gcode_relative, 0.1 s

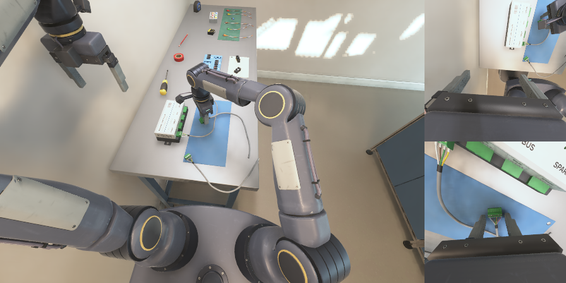R 549 114 872, 2 -3 -100, 85 53 0, 42. L 375 347 1173, 0 0 -100, 0 -100 0, 110. Camera 42 11 1471, 54 7 -84, 13 -99 0

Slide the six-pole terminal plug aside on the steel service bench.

T1 G91 G1 X-0.7 Y0.2 Z-1.4
